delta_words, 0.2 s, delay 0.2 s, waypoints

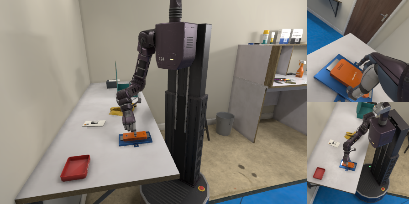R -102 450 780, 16 99 3, 19 0 -98, 44, tips 13 0 101, 13 78 102, 5 37 63, -8 33 55, -18 32 50. Base. Camera 1257, 0 34 94, 100 1 0

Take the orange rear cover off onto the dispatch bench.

R left 1 down 6 close 1t500500500i500500500m500500500r500500501l500500500 B500500500
